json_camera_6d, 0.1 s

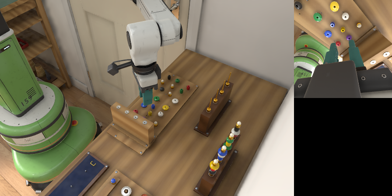R -4 -3 797, 3 67 74, 31 70 -64, 26. Base. Camera 688, -3 -67 -75
{"arm": {"position": [-0.004, -0.003, 0.797], "rotation": [0.950, -0.253, 0.184, 0.311, 0.699, -0.644], "gripper": 0.026}, "base": [0.000, 0.000, 0.000]}

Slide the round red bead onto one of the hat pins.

{"arm": {"position": [-0.028, 0.006, 0.817], "rotation": [0.886, -0.364, 0.289, 0.464, 0.653, -0.598], "gripper": 0.026}, "base": [0.000, 0.000, 0.000]}
